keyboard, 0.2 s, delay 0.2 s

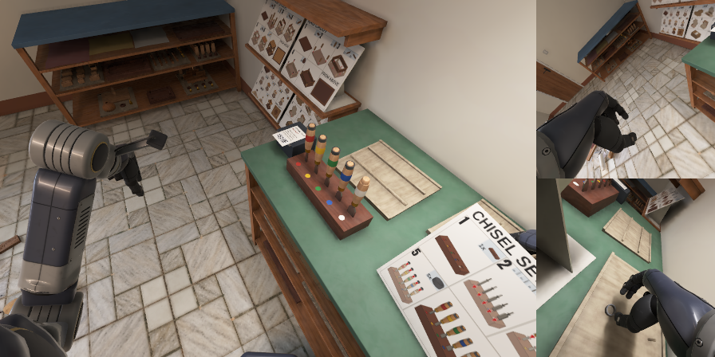R 626 642 267, 0 100 -1, -38 1 92, 34, tips 15 22 124, 24 71 125, 7 71 125, -10 40 66, -22 39 60. L -291 442 363, 0 100 0, 38 0 -92, 17, tips 15 -25 125, 15 -69 126, 6 -43 74, -10 -41 66, -21 -39 59. Base. Camera 715, 0 76 65, 100 0 0

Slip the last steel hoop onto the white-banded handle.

R> a1 s1 x1
